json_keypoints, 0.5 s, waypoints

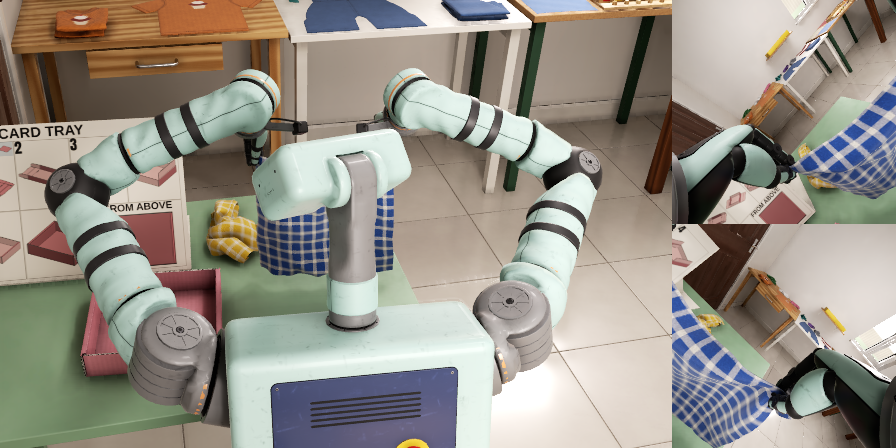R 535 -130 285, 10 0 -99, 99 1 10, 0, tips 12 31 105, 17 41 105, 3 39 106. L 533 94 294, 10 1 -99, -99 -1 -10, 0, tips 12 -38 104, 21 -39 105, 3 -38 105. Base. Camera -636 157 972, 81 -14 -57, -16 -99 3
{"right": {"points": [522.3, -130.1, 404.1, 524.9, -130.4, 283.7, 544.8, -130.2, 285.8], "thumb": [12.2, 31.0, 104.8], "index": [16.6, 41.4, 105.2], "middle": [3.5, 39.1, 105.6]}, "left": {"points": [520.3, 93.0, 413.0, 522.8, 93.5, 292.6, 542.7, 93.7, 294.7], "thumb": [11.8, -38.5, 103.8], "index": [20.6, -39.3, 104.6], "middle": [3.4, -37.8, 104.5]}, "base": [0.0, 0.0, 0.000]}

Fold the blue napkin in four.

{"right": {"points": [553.0, -130.2, 384.1, 555.4, -130.1, 263.8, 575.3, -129.9, 265.8], "thumb": [14.0, 46.5, 99.2], "index": [16.4, 31.8, 101.2], "middle": [4.0, 33.8, 102.7]}, "left": {"points": [551.6, 94.0, 393.1, 553.2, 93.8, 272.7, 573.1, 93.9, 274.6], "thumb": [14.0, -51.3, 98.5], "index": [16.3, -30.0, 100.6], "middle": [3.9, -34.0, 102.3]}, "base": [0.2, 0.4, 0.000]}
